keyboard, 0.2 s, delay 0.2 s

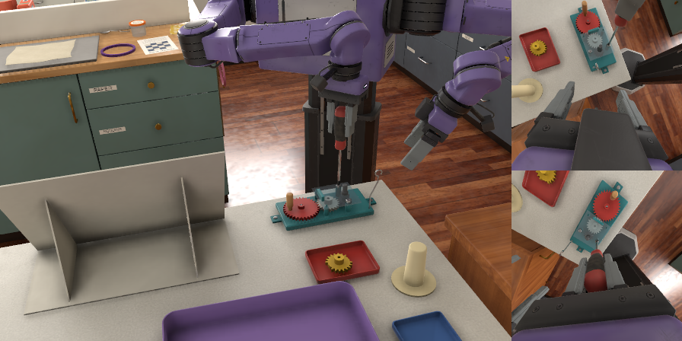R 159 534 1029, -3 100 -2, -84 -1 55, 30. L 297 563 958, -46 87 16, 31 0 95, 80. Base. Camera 730, -3 52 85, 100 6 0

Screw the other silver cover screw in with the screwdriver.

R> e16 x10
